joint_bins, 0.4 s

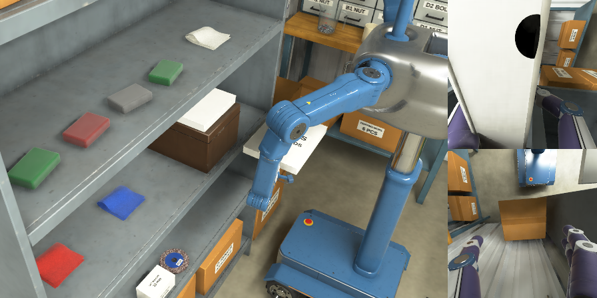R joints 162 0 82 0 -79 -90, 548 -225 763, 0 0 -100, 0 100 0, 126, tips 0 -75 146, 12 74 147, -12 74 147. L joints 97 65 91 -147 95 5, 307 310 430, 14 -98 11, 1 -11 -99, 24, tips 0 18 143, 12 -23 145, -12 -24 145. Torso joints 826. Camera -98 1558 1492, 35 -69 -64, -87 -49 6

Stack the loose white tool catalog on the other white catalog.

128 128 128 128 128 128 255 128 128 128 128 128 128 128 128 128 158 149 128 110 155 153 18 128 128 128 128 128 128 128 128 128 128
